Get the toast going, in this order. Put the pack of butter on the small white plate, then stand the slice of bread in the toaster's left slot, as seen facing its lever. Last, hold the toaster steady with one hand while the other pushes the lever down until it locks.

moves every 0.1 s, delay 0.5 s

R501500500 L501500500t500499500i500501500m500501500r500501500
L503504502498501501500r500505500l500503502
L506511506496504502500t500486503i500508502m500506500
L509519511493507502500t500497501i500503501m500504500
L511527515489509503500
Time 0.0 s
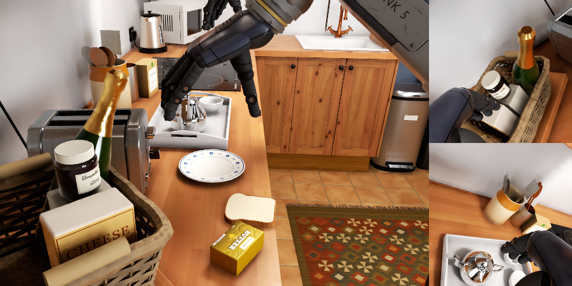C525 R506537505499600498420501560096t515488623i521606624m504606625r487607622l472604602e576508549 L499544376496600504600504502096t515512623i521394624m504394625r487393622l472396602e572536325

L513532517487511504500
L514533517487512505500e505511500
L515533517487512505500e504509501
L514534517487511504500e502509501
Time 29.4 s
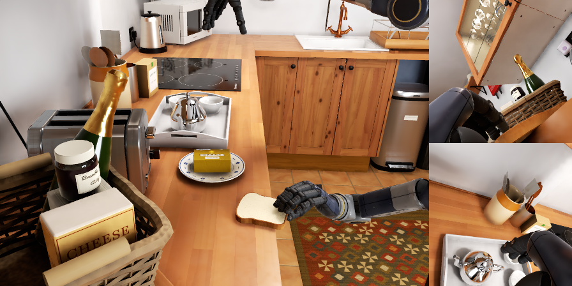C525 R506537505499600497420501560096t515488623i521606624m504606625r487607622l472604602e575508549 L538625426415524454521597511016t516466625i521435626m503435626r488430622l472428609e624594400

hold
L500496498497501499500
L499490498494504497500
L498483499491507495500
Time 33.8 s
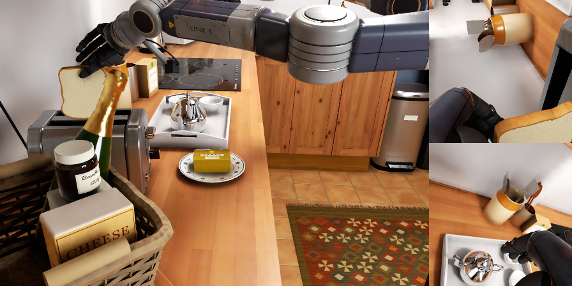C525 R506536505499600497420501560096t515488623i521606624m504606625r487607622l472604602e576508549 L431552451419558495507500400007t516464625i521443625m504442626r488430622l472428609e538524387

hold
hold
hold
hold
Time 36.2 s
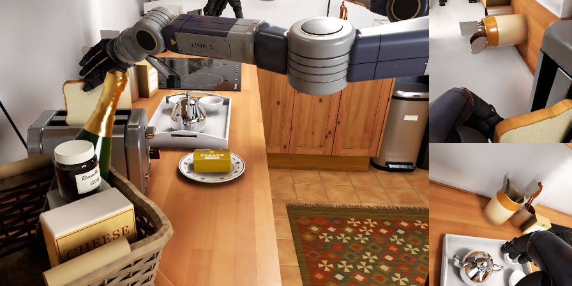C525 R506537505499600497420501560096t515488623i521606624m504606625r487607622l472604602e576508549 L431562453419558494507500400007t516464625i521443625m504442626r488430622l472428609e539529388

L503509499
hold
hold
hold
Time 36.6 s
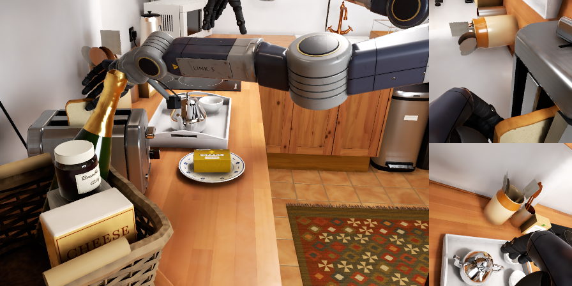C525 R506537505499600497420501560096t515488623i521606624m504606625r487607622l472604602e576508549 L431573452419559494507500400007t516464625i521443625m504442626r488430622l472428609e540536390

hold
L503498498
L503497498
hold
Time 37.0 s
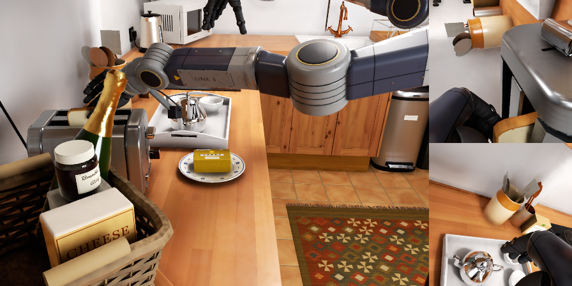C525 R506537505499600497420501560096t515488623i521606624m504606625r487607622l472604602e576508549 L431576453419559494507500400007t516464625i521443625m504442626r488430622l472428609e540537391

hold
hold
R503506494500497501500 Lt499508500i500492500m500492500r500504500l500504500
R505513489501493501500 Lt499519499i500483500m500485499r500495500l500495500
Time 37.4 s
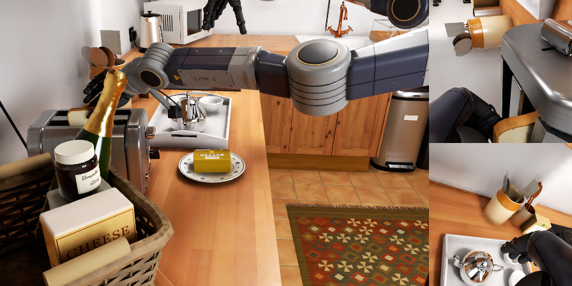C525 R506537505499600497420501560096t515488623i521606624m504606625r487607622l472604602e576508549 L432575452419559494507500400007t516464625i521443625m504442626r488430622l472428609e540537391

R508521483501490502500 Lt499520499i500482500r500492500l500492500
R510527479501487503500 Lt500512500m500489500
R510530476501485503500 Lt500503500
R510531475501484503500 L504498499i500499500
R511532475501484503500e503518502 L508491499e496492490
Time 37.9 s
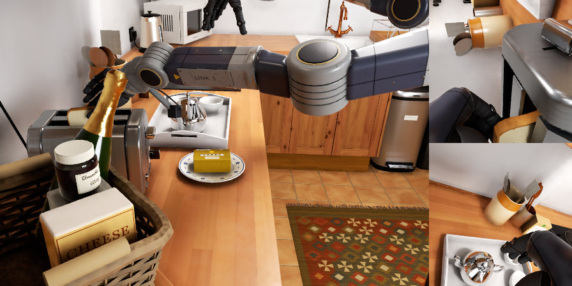C525 R506539503498600498418500557096t515488623i521606624m504606625r487607622l472604602e576510549 L431575452419559494507500400015t515468625i521439625m504438626r488432622l472430609e540537391

R511532476502485503500 L514484500500500499500m500499500e497487480
R511531476502485503500 L523481501502498496500
R511532475501484503500 L530482502503495492500
R511532475501484503500 L533489503504493489500
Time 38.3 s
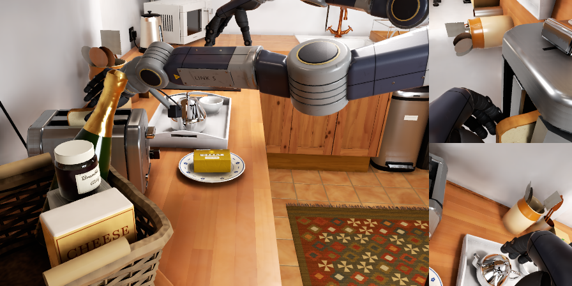C525 R510549496495600499409496542096t515488623i521606624m504606625r487607622l472604602e577517551 L432575452419559494507500400044t515484624i521424625m504425625r488424622l472421609e540537391

R511531476501485503500e501518498 L532496504504492487500
R510530477501485503500e501515498 L529501505504492487500
R509527479501486502500e501515498 L526504504504493488500
R507521484500490502500e501512498 L517510502503496492500
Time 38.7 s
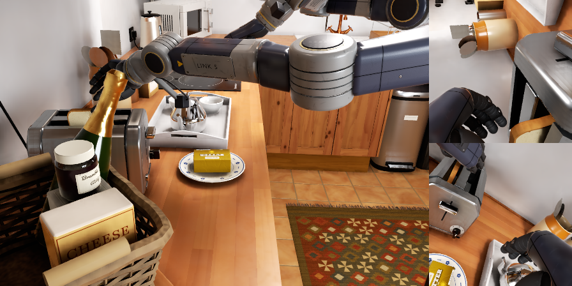C525 R514563485491600500402491519096t515488623i521606624m504606625r487607622l472604602e578524552 L437570453421561494508501400044t515483624i521424625m504424625r488423622l472421609e539532382

R505514489500494501500e501509500 L507514500
R503507495500497501500e501506499 L502510500
L501503500
R501499500500500500500
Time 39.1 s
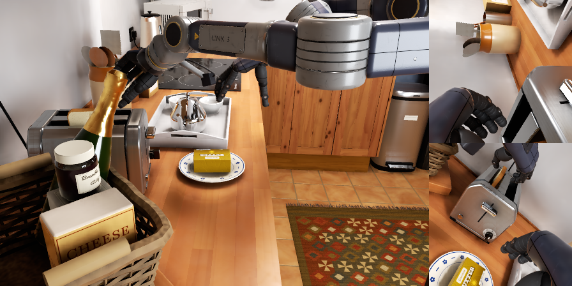C525 R519579474486599499401486492096t515488623i521606624m504606625r487607622l472604602e579534551 L452568455435575490521505402044t515483624i521424625m504424625r488423622l472421609e539522375

hold
L502499499
R501500499
hold
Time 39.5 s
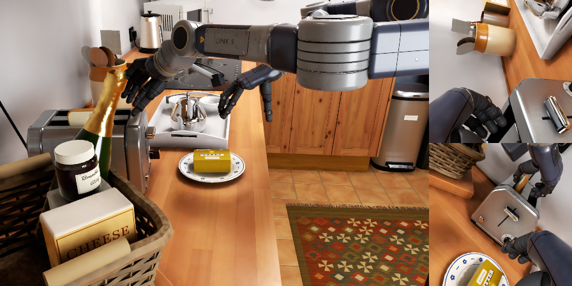C525 R520584470485599498403485484096t515488623i521606624m504606625r487607622l472604602e579537551 L454573456439579489524505403044t515483624i521424625m504424625r488423622l472421609e539524375

hold
L500500500
hold
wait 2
Rt505503501i500503499
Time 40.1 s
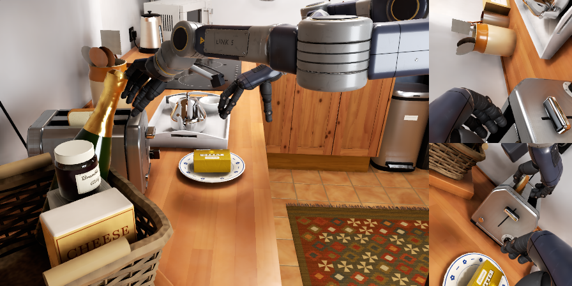C525 R520584470485599498403485484096t515488623i521606624m504606625r487607622l472604602e579537551 L455573456439579489523505403044t515483624i521424625m504424625r488423622l472421609e539524375

Rt534524502i501513494m500508499r500503499
Rt557554489i503522488m500522495r499512496l498504497
Rt552579468i505531477m500535486r497524488l494507495
Rt514587454i504525480m500531484r496527484l491513489
Rt485565462m501519487r497519487l491515486
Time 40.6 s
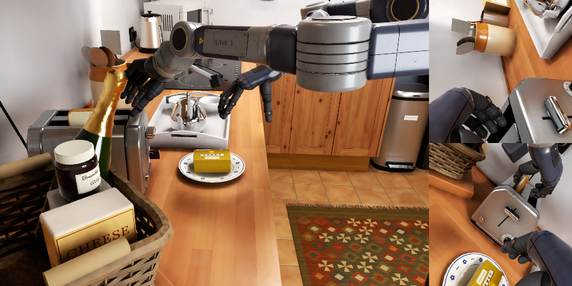C525 R520584470485599498403485484096t515488623i521606624m504606625r487607622l472604602e579537551 L454573456439579489523505403044t515483624i521424625m504424625r488423622l472421609e539524376

Ri501506494m501510491r498510492l494511489
Ri501503496m500507493r499508492
Rt493504499i501503496l498504496
R495501498l498505494 L502503499
